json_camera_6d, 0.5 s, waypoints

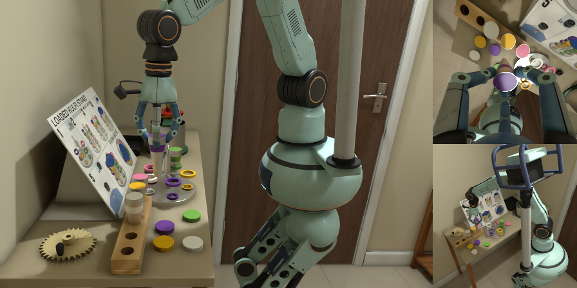R -141 -13 813, -7 95 32, -11 -32 94, 35, tips 0 -26 146, 23 13 146, -22 13 146. Base. Camera 1292, 7 -94 -33
{"arm": {"position": [-0.141, -0.013, 0.813], "rotation": [-0.992, -0.032, -0.123, -0.106, -0.323, 0.940], "gripper": 0.035, "thumb": [0.000, -0.026, 0.146], "index": [0.023, 0.013, 0.146], "middle": [-0.022, 0.013, 0.146]}, "base": [0.000, 0.000, 0.000]}

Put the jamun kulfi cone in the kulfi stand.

{"arm": {"position": [-0.113, -0.008, 0.930], "rotation": [-0.992, -0.029, -0.122, -0.106, -0.328, 0.939], "gripper": 0.020, "thumb": [0.000, -0.010, 0.139], "index": [0.005, 0.001, 0.136], "middle": [-0.004, 0.002, 0.137]}, "base": [0.000, 0.000, 0.000]}
